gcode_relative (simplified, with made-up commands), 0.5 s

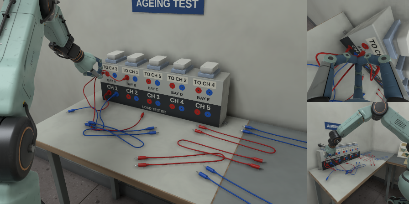R 570 419 162, 69 5 -72, 41 -85 34, 0, tips 0 -9 133, 5 3 130, -8 6 133. Base. Camera -153 -468 546, 71 56 -43, 61 -79 -3

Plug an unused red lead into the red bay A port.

G91 G1 X9.7 Y2.2 Z-12.6 A-0.4 B0.6 C0.5 S0.0
